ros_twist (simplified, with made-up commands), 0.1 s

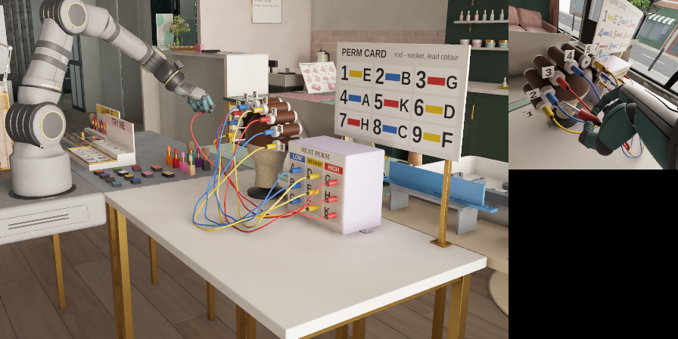R 554 107 249, 44 17 -88, 36 -93 0, 3, tips 16 27 90, 16 49 92, 6 38 52. Base. Camera -204 -1298 486, 53 81 -25, 83 -55 0

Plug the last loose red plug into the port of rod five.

twist: {linear: {x: 0.039, y: -0.148, z: 0.037}, angular: {x: 0.01, y: 0.01, z: -0.69}}
gripper: {position: 0.000}
thumb: {thumb_x: 0.000, thumb_y: 0.000, thumb_z: 0.000}
index: {index_x: 0.000, index_y: 0.000, index_z: 0.000}
middle: {middle_x: 0.000, middle_y: 0.000, middle_z: 0.000}
cmd_vel: {linear: {x: 0.000, y: 0.000}, angular: {z: 0.00}}
